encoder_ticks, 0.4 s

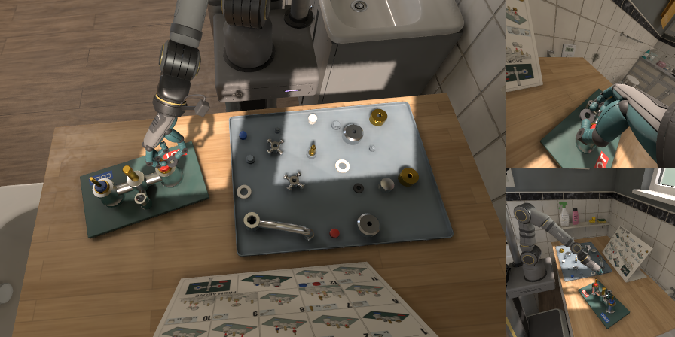R joints 16 -2 -12 132 -34 9 73, 433 -189 979, 34 18 -92, 47 -88 0, 11, tips 14 22 91, 14 55 92, 5 38 54. Torso joints 538. Base. Camera 747 -16 1600, -42 0 -91, 7 100 -3
2232,2022,1913,3552,1657,2156,2884,11,14,22,91,14,55,92,5,38,54,538,0,0,2048

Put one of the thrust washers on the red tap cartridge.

2277,2021,1901,3554,1593,2166,2961,0,14,25,89,15,50,89,5,38,54,538,0,0,2048
